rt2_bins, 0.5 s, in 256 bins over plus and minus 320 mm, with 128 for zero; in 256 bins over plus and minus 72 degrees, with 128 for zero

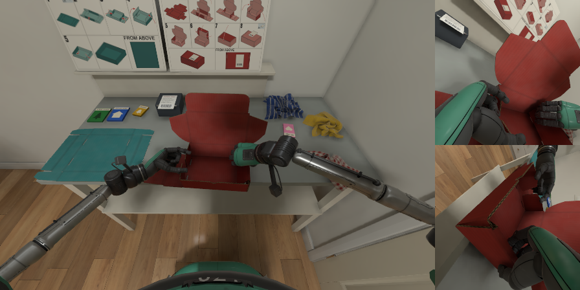R 475 -106 848, 51 -21 -83, 14 98 -17, 26, tips 17 34 123, 22 77 125, 4 74 125, -13 70 121, -27 72 109. L 457 115 874, -4 -98 -20, -100 4 0, 42, tips 20 -8 125, 18 -85 126, 6 -44 72, -10 -41 64, -21 -39 58. Base. Head 0 45. Camera 107 1 1361, 66 0 -75, 0 -100 0

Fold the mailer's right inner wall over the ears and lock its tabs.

0 128 127 129 128 128 128 225 128 128 128 128 128 128 128 128 128 128 128 128 128 128 128 128 128 128 128 128 128 132 128 128 128 128 128 128 128 128 128 128 128 128 128 128 128 128 128 128 128 128
